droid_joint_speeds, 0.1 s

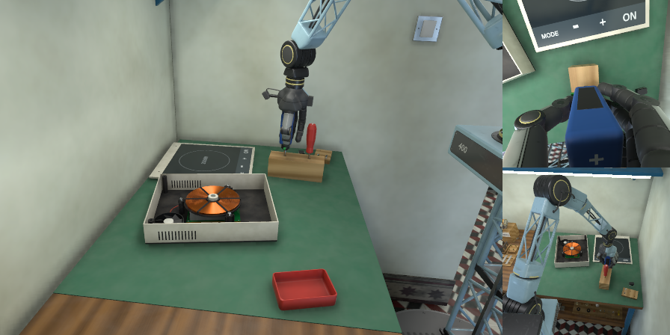R joints 19 39 -23 109 22 34 52, 565 -387 142, 1 -5 -100, -29 -95 4, 36, tips 0 -29 175, 30 28 178, 0 31 178, -30 17 175. Torso joints 561. Base. Camera 685 741 557, 0 -90 -43, -100 -2 4

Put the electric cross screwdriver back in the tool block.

[0.00, 0.00, 0.00, 0.00, 0.00, 0.00, 0.00, 0.76, 0.000, -0.061, 0.011, 0.000, 0.041, 0.010, 0.000, 0.060, 0.010, 0.000, 0.000, 0.000, 0.000, 0.000, 0.000, 0.00]
